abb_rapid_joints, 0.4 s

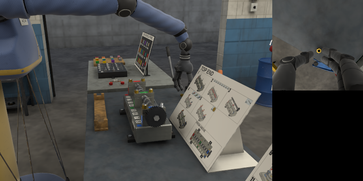R joints 92 -4 -126 42 -65 28 19, 998 42 51, -1 0 -100, -54 84 1, 24, tips 0 -24 177, 15 22 178, -15 23 178. Torso joints 743. Base. Camera 562 -1335 513, 10 94 -31, 99 -11 -2
MoveAbsJ [91.9,-4.3,-126.4,41.9,-65.1,27.9,19.2], vmax, fine, tool0;
g_MoveTo 24.0;
Set_thumb [0.0,-24.0,176.6];
Set_index [15.2,22.4,177.9];
Set_middle [-15.2,22.6,178.3];
Set_torso [743.3];
Set_base [0.0,0.0,0.0];

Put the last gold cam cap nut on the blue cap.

MoveAbsJ [91.6,-4.1,-126.3,42.3,-64.4,26.8,19.6], vmax, fine, tool0;
g_MoveTo 23.6;
Set_thumb [0.0,-23.4,176.6];
Set_index [15.2,22.5,177.9];
Set_base [0.0,0.1,0.0];
